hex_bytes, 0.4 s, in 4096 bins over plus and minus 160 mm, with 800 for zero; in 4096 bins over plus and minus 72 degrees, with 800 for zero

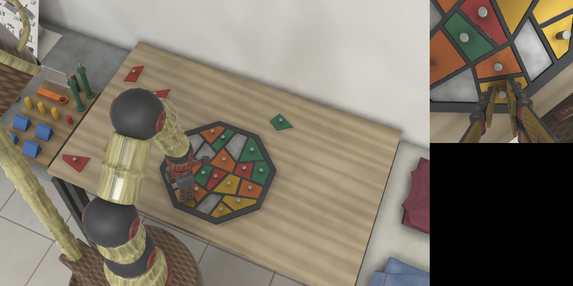R -110 1519 750, 0 100 0, 42 0 -91, 19. Base. Camera 1550, -1 85 53, 100 1 0

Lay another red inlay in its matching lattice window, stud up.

7F68047FA800800800D03800800800
